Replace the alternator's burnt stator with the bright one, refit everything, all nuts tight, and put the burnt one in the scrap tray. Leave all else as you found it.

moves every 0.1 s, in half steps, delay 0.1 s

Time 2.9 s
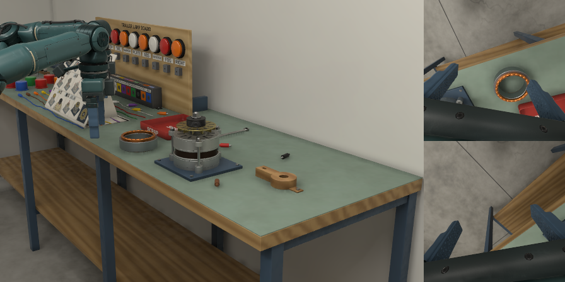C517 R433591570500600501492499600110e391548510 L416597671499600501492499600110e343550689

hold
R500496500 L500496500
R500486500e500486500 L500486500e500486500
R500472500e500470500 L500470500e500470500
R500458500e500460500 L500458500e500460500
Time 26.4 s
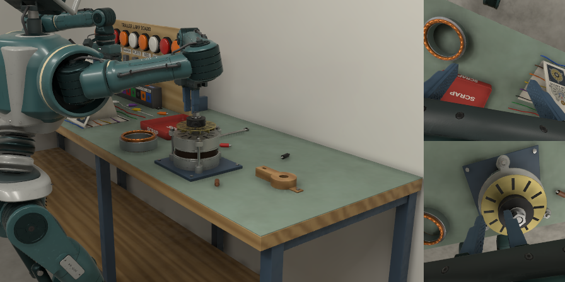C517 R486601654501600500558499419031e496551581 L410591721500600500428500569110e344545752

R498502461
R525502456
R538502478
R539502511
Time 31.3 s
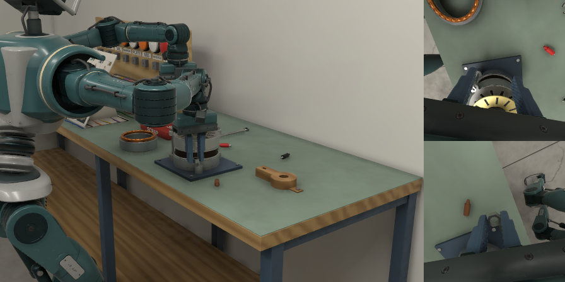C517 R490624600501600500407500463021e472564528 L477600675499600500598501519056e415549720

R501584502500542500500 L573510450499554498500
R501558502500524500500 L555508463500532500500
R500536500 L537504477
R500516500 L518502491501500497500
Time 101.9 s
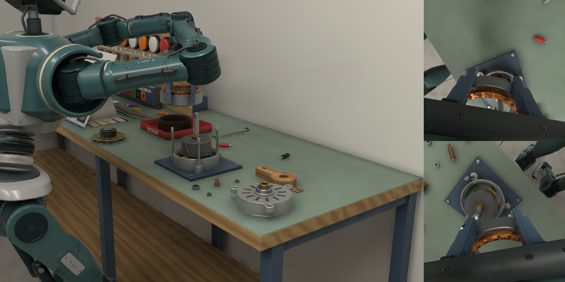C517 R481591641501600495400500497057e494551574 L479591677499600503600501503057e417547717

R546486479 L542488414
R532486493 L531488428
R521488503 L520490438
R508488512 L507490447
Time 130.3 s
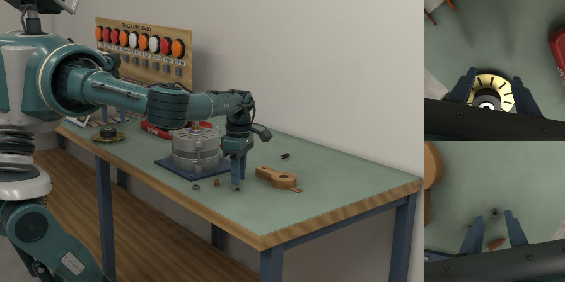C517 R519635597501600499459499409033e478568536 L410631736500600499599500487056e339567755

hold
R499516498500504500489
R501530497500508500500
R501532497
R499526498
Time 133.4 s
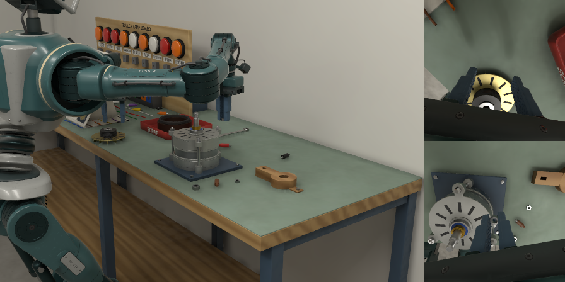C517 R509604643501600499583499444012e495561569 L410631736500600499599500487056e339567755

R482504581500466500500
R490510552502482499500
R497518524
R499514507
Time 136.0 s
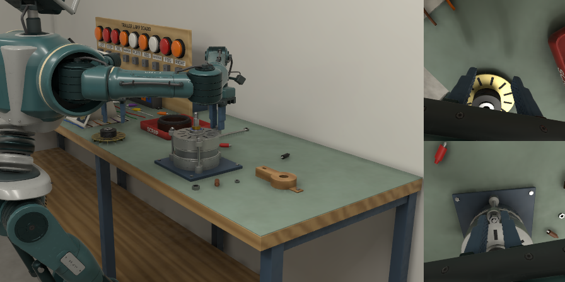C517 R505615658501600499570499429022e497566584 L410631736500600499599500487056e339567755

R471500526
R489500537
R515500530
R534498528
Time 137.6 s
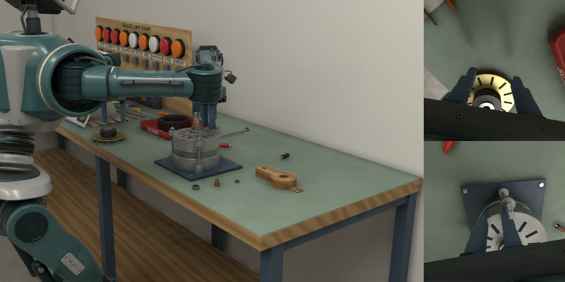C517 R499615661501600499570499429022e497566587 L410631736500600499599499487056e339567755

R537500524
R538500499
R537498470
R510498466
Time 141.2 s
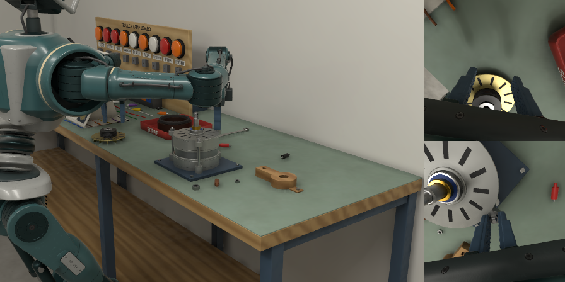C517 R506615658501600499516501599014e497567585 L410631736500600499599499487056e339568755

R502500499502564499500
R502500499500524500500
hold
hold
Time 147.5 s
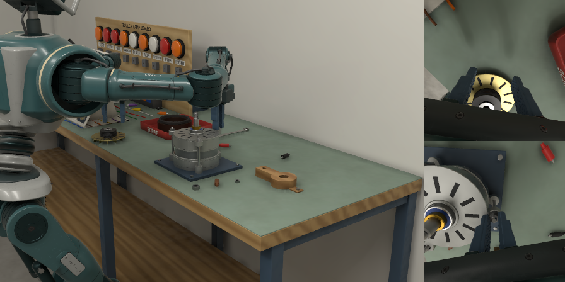C517 R506615658501600499561500579013e497568585 L410631736500600499599500487056e339568755

R501502502502566499500
hold
hold
R500500500500502500500
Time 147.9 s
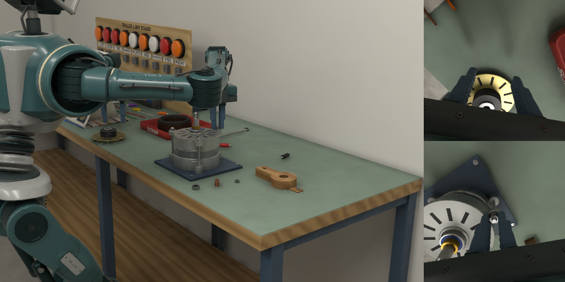C517 R506615658501600499595499532013e497569585 L410631736500600499599500487056e339567755

hold
R501500502500502500510
R501500502500502500509
hold
hold
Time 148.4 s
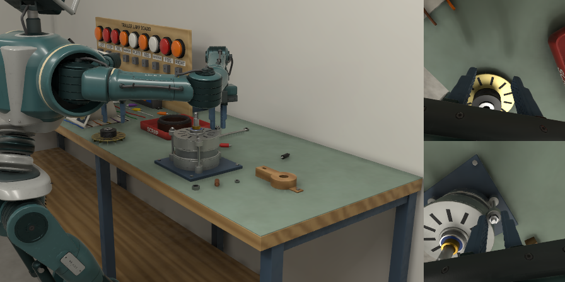C517 R506615658501600499595499531022e497569586 L410631736500600499599500487056e339567755

R499498498
R501480497e501482497
R502464495500492500511
R506466481500460500500
R510478466500424500500
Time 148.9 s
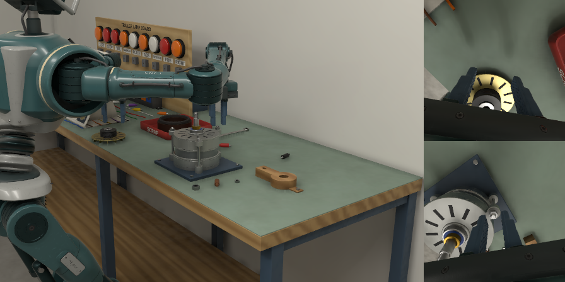C517 R506612658501600499595499532022e497566585 L410631736500600499599500487056e339568755

R513488455500406500500
R513496451498402501500
R514500448498402501500
R515502450500404500500e493498454
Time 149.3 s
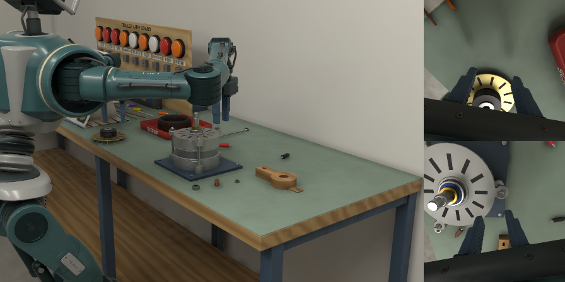C517 R509608649501600499556500583033e496565577 L410631736500600499599499487056e339567755

R515500450500404500500e491494455
R514500448498402501500e490496458
R516500447498402501500e489496456
R515502450498402501500
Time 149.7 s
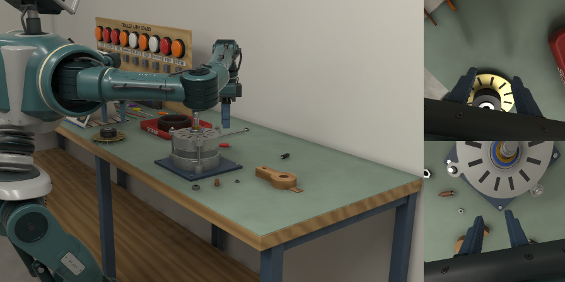C517 R512608637501600499486501599033e494565566 L410631736500600499599499487056e339567755

R515502450499404498500
R515504450499404498500
R515510450498402501500
R514516453498402501500
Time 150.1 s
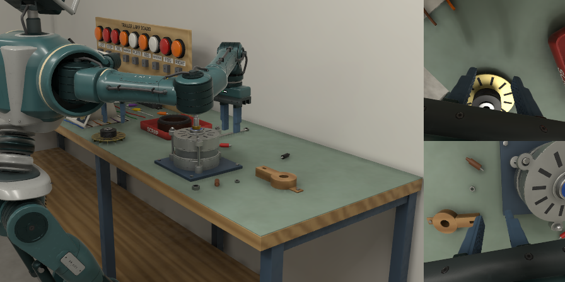C517 R515608626501600499423501564033e491565557 L410631736500600499599500487056e339567755

R512526458500402500500
R512532462500404500500
R509540469497402499500e487500475
R506546477497402499500
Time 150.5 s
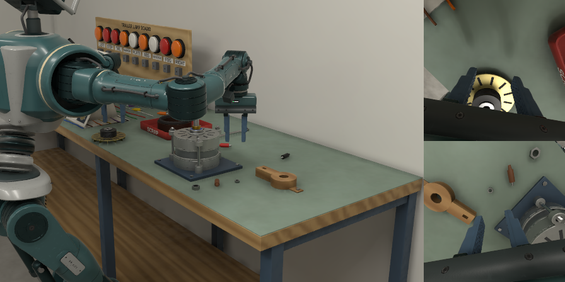C517 R518613618501600500400501505033e487567549 L410631736500600499599499487056e339567755

R506548486500404500500
R504552491500406500500
R502554495500408500500
R499552498499420498500
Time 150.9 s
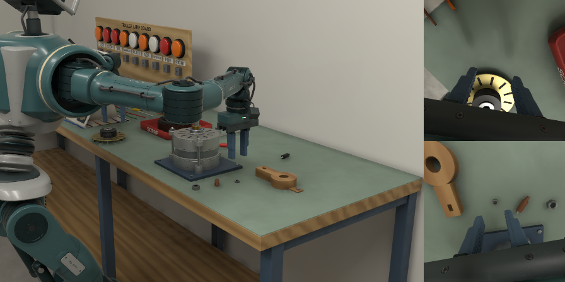C517 R519623613501600499422500437033e486569547 L410631736500600499599499487056e339568755

R500546500499452498500
R500536500
R500520500
hold
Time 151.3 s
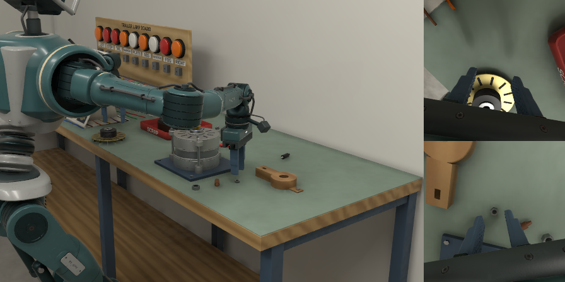C517 R519633612501600499460499408033e485571547 L410631736500600499599499487056e339568755

hold
hold
R500516500500498500489
R500530500500496500500
R500532500
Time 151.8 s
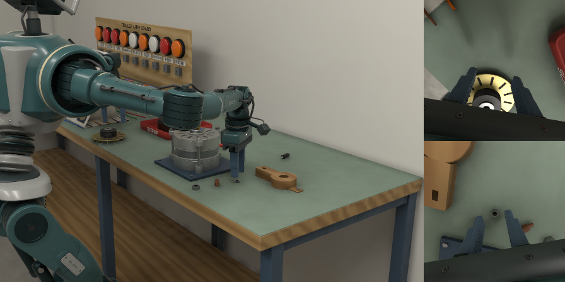C517 R519635613501600499460500408033e485572547 L410631736500600499599500487056e339568755

R500524500
R500514500
hold
hold
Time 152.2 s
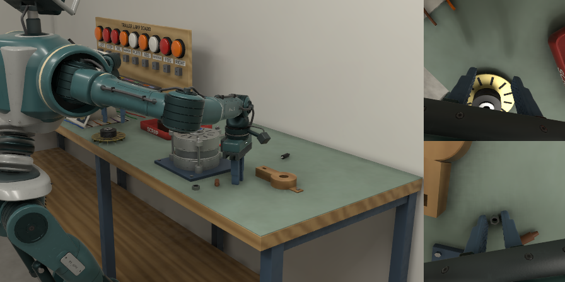C517 R519641612501600499461500408022e486573547 L410631736500600499599499487056e339568755

R499504498500500500478
hold
hold
hold
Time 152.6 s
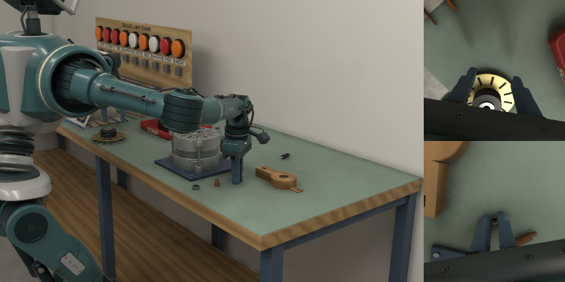C517 R519641612501600499461500408012e485573547 L410631736500600499599499487056e339568755

R501504502
hold
hold
R502482499500498500500
R502458499500492500500
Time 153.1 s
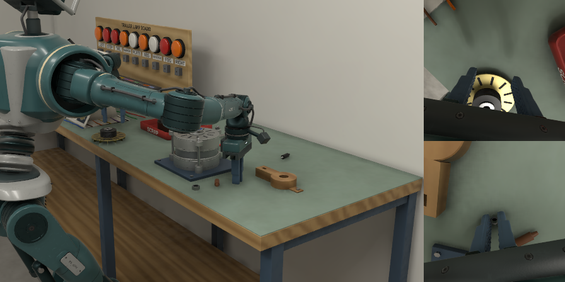C517 R519641612501600499462499408012e486573547 L410631736500600499599499487056e339568755

R500430500500464500500
R498410501500434500500e500470496
R496404502498422501500
R493406504498422501500
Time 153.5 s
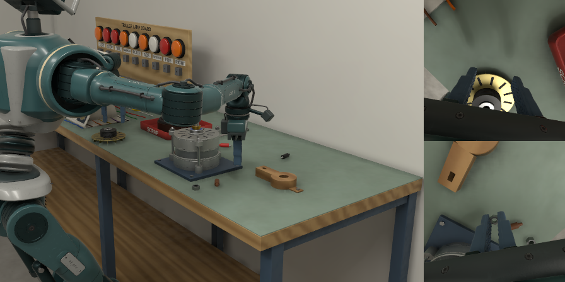C517 R519625612502600499495499400012e485569546 L410631736500600499599499487056e339568755

R484416508498420501500
R471428514498420501500
R457448522500420500500
R445466528500420500500
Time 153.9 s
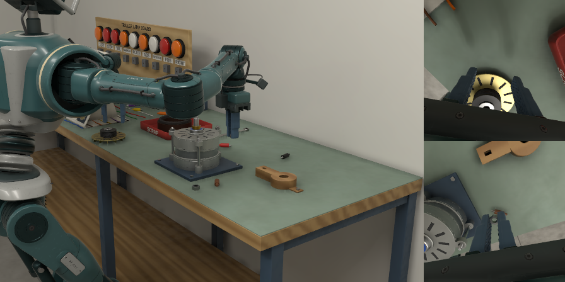C517 R514607615501600499553498415012e486565547 L410631736500600499599500487056e339567755

R433482536498420501500
R424492541498424501500e509492522
R427500537499440503500
R438504532501458502500
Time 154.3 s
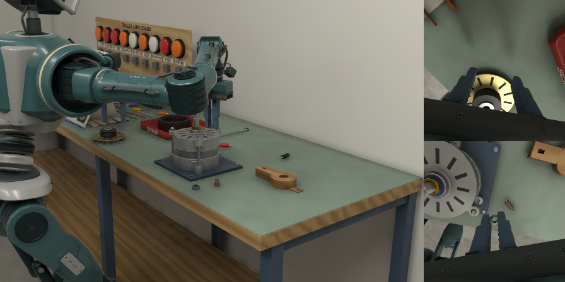C517 R499604623502600499591498458012e488564551 L410631736500600499599500487056e339567755

R462514522501478502500
R483520511
R495514503
R498506501500500500500
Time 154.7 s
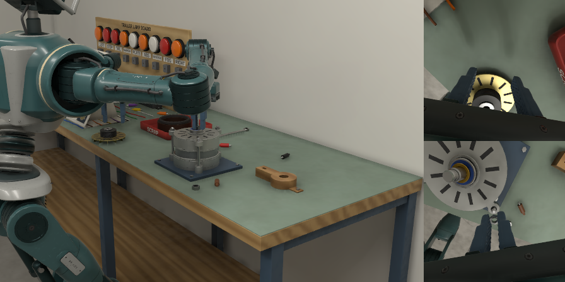C517 R492606627501600499596499471012e489564554 L410631736500600499599500487056e339567755

R500500500
hold
R502502499
R502514499
R500526500
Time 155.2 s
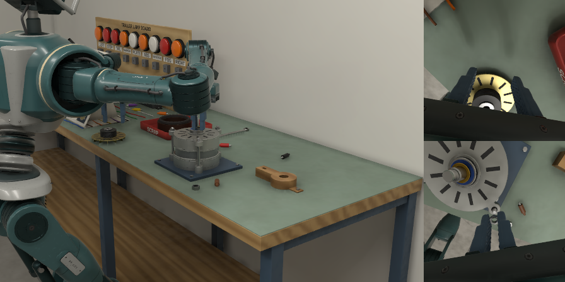C517 R492607627501600499596499472012e489565554 L410631736500600499599500487056e339567755

R500528500
R500524500
R500522500
R500520500
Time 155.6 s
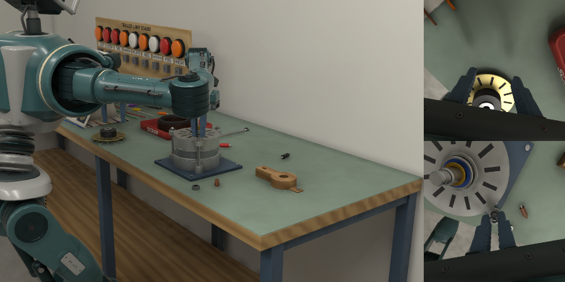C517 R492612627501600499596499471012e489566553 L410631736500600499599500487056e339567755

hold
hold
hold
R503504501500546500500
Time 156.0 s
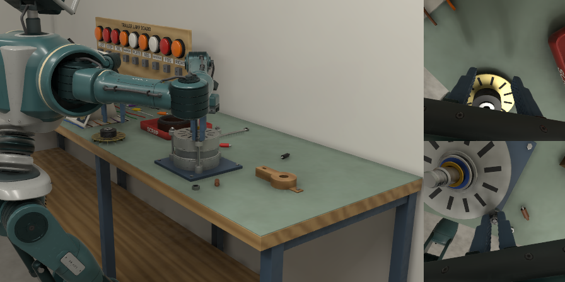C517 R492614627501600499596499472012e489567553 L410631736500600499599499487056e339567755

R503506501500586500510
R503504501500564500500
R503504501500524500500
hold
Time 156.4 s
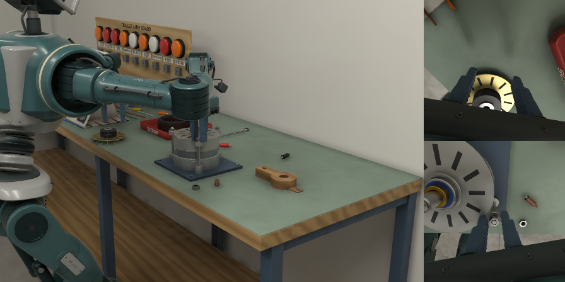C517 R492615627501600499576499436022e489568553 L410631736500600499599500487056e339567755

R496500497
R484498490
R470496486e493490481
R465498502
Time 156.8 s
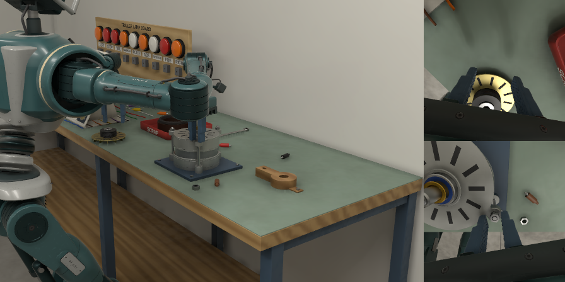C517 R490615625501600499576499435022e489568552 L410631736500600499599500487056e339567755

R470500524
R490500534
R515500530
R531498531
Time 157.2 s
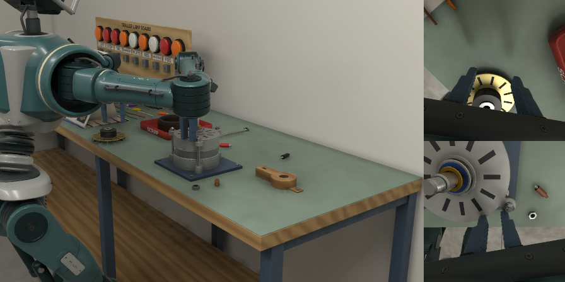C517 R485615629500600498576499435021e490567555 L410631736501600499599499487056e339567755

R537498524
R538498501
R537498475
R512500467
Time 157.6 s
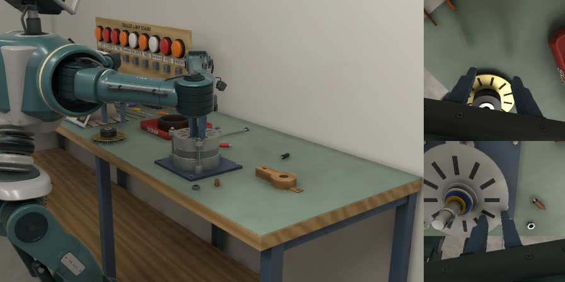C517 R492615632500600499576499435022e491567559 L410631737500600499599500487056e339567755

R486500471
R476500474
R475500477
R470500497
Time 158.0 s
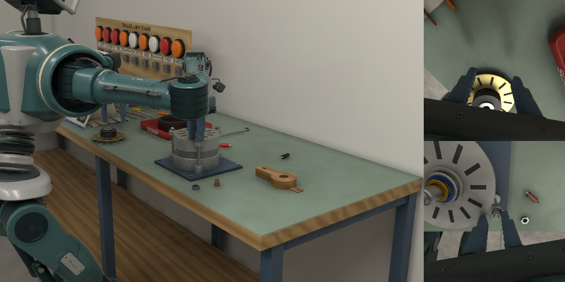C517 R490615625501600499576499435022e489567552 L410631736500600499599499487056e339567755

R467500523
R489500532
R515500530
R531500529
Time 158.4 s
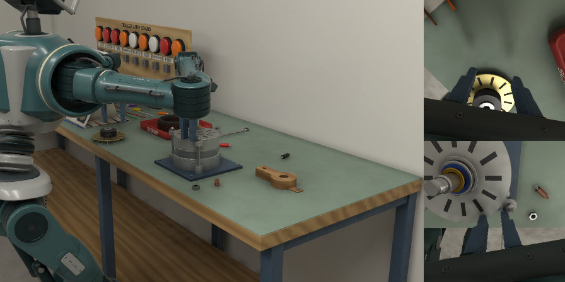C517 R485615629500600499576499435022e490567555 L410631736500600499599499487056e339567755

R535500525
R540498500
R538498474e490492476
R512500467e487488471
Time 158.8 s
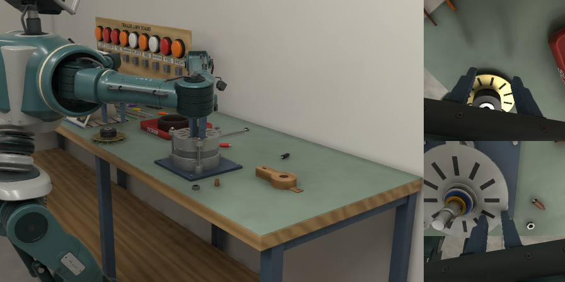C517 R491615633500600499576499435022e492568559 L410631737500600499599500487056e339567755

R490500471e488492472
R490500485e492500479
R500500491
R504502496
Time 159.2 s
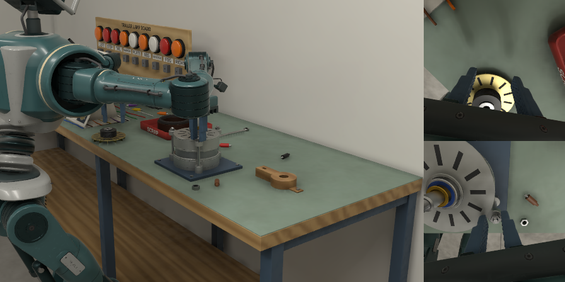C517 R492615627501600499576499435022e489566553 L410631736500600499599499487056e339567755

hold
hold
R500500500500500500478
hold
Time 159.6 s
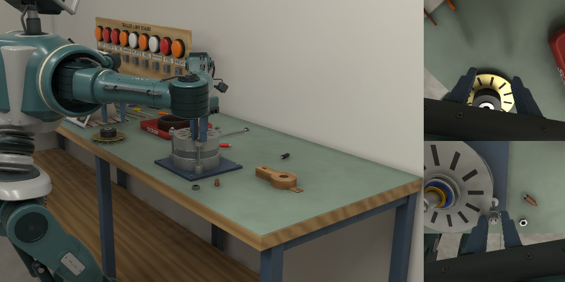C517 R492615626501600499576499435022e489567553 L410631736500600499599499487056e339567755

hold
hold
R502500499500508500500
R502500499500546500500
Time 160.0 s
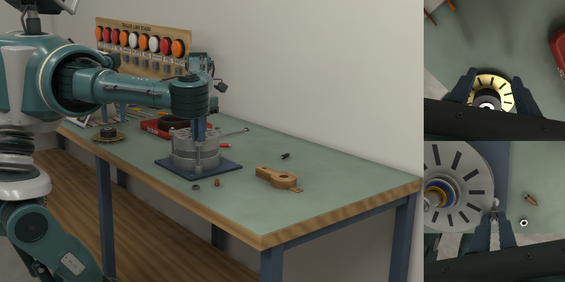C517 R492615627501600499576499435014e489567553 L410631736500600499599499487056e339567755

R502500499500588500500
R502500499500608500500
R502500499499612498500
R502500499501610497500
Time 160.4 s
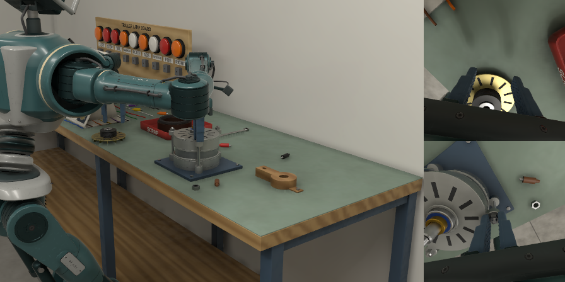C517 R492615627500600499531499405014e489567553 L410631736500600499599499487056e339567755

R502500499502610499500e499492498
R502500499500610500500
R502500499500612500500
R502500499502612499500
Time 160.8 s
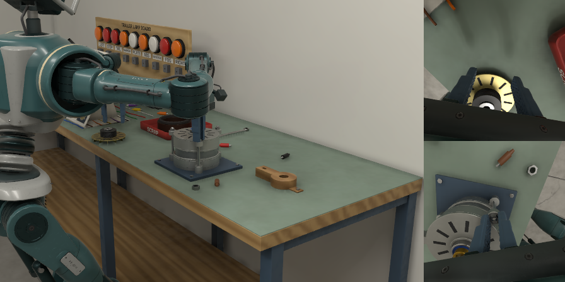C517 R492615626501600499443500418014e489566553 L410631736500600499599499487056e339568755

R502500499502610499500
R503500501502610499500
R503500501500610500500
R503500501500612500500e501496502
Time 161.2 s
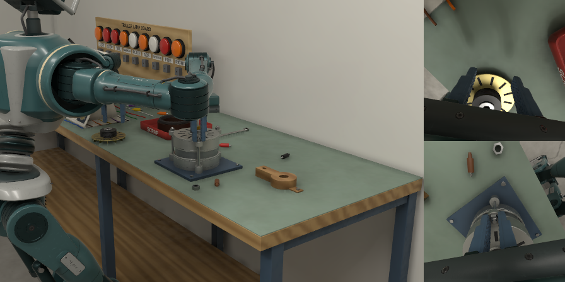C517 R492615626500600499401500487014e489567553 L410631736500600499599499487056e339568755

R503500501502612499500
R503500501501612497500
R503500501499612498500
R504500500500610500500
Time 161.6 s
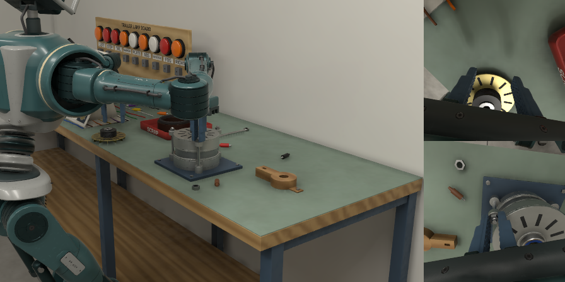C517 R492615626501600499424501565014e489567553 L410631736500600499599499487056e339567755

R504500500502612499500e499494498
R504500500501612497500
R504500498501612497500
R500500500500612500500
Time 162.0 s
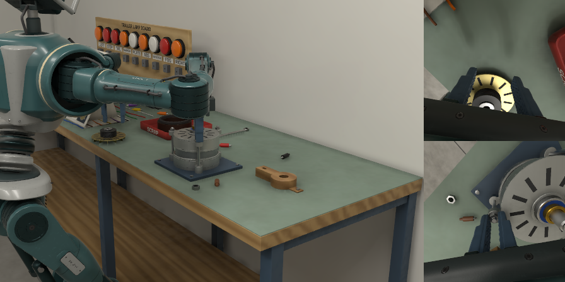C517 R492615627501600499497501600013e489567553 L410631736500600499599500487056e339567755

R500500500501602502500
R500500500500564500500
hold
hold
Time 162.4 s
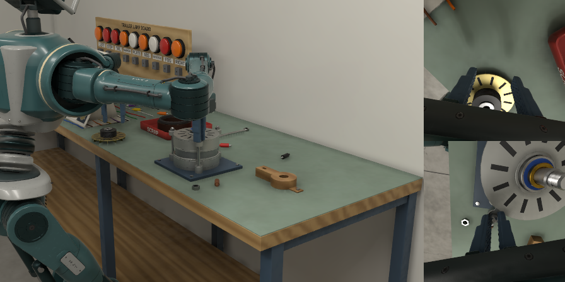C517 R492615626501600499552501585012e489567553 L410631736500600499599500487056e339567755

R500500500502502499500
hold
hold
R499500503500500500510
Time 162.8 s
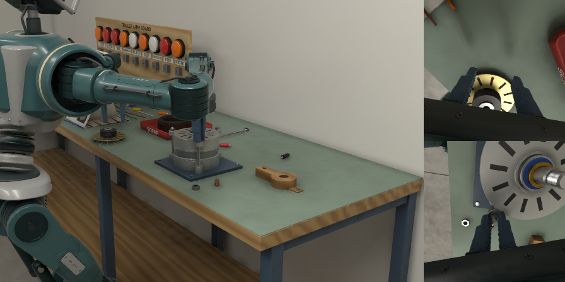C517 R492615626501600499554500584012e489567553 L410631736500600499599500487056e339567755

hold
R500500500
hold
R500496500
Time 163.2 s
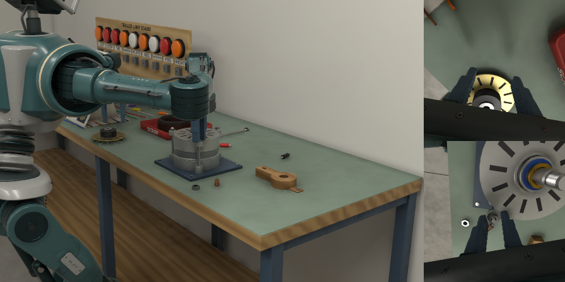C517 R492615626501600499553500584022e489567553 L410631736500600499599500487056e339567755

R498480501
R498464501500494500500
R491466505500462500500e504484504
R485478510500426500500e505486511
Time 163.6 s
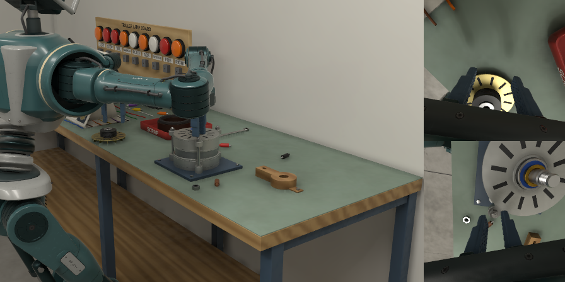C517 R492611627501600499552500585022e489566553 L410631736500600499599500487056e339567755

R479490513498406501500
R478498513498398501500
R478500513500396500500
R476500514500396500500
